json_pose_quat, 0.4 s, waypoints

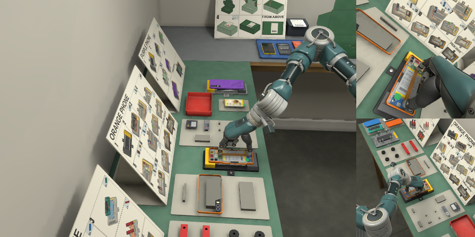R 499 -71 39, 0 0 -100, 97 25 -1, 58, tips 15 -3 124, 15 96 125, 6 43 74, -10 40 66, -21 39 60. Base. Camera 379 825 833, 27 -76 -59, -94 -33 -2
{"arm": {"position": [0.499, -0.071, 0.039], "rotation": [0.000, -0.613, -0.790, 0.003], "gripper": 0.058, "thumb": [0.015, -0.003, 0.124], "index": [0.015, 0.096, 0.125], "middle": [0.006, 0.043, 0.074], "ring": [-0.010, 0.040, 0.066], "little": [-0.021, 0.039, 0.060]}, "base": [0.000, 0.000, 0.000]}

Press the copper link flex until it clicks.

{"arm": {"position": [0.498, -0.072, 0.028], "rotation": [0.000, -0.609, -0.793, 0.004], "index": [0.016, 0.096, 0.125], "middle": [0.007, 0.044, 0.073]}}
